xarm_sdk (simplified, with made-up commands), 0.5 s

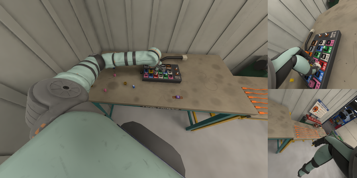R 357 -473 377, 0 0 -100, 91 -42 0, 81, tips 13 -10 103, 18 89 104, 3 90 105. L 530 180 108, -1 0 -100, -100 -1 1, 2, tips 13 -27 104, 14 -47 105, 6 -37 53. Base. Camera 73 41 575, 44 33 -83, 57 -82 -3
right.set_servo_cartesian([356.6, -472.6, 376.7, 179.9, 0.0, 65.0])
right.set_gripper_position(850)
right.move_thumb(12.6, -10.3, 103.3)
right.move_index(17.8, 89.0, 104.3)
right.move_middle(3.4, 89.6, 105.3)
left.set_servo_cartesian([530.2, 180.4, 108.4, 179.4, 0.0, -89.4])
left.set_gripper_position(23)
left.move_thumb(13.2, -27.2, 104.0)
left.move_index(13.5, -47.0, 104.8)
left.move_middle(5.8, -36.9, 53.5)
base.move(0.0, 0.0, 0.0)

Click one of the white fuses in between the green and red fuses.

right.set_servo_cartesian([356.6, -472.7, 376.6, 179.9, -0.1, 65.0])
left.set_servo_cartesian([562.6, 158.6, 104.3, 179.5, 0.2, -68.4])
left.set_gripper_position(0)
left.move_thumb(13.8, -39.6, 100.3)
left.move_index(15.5, -35.6, 100.2)
left.move_middle(5.7, -36.9, 53.3)
base.move(-0.1, 0.0, 0.0)
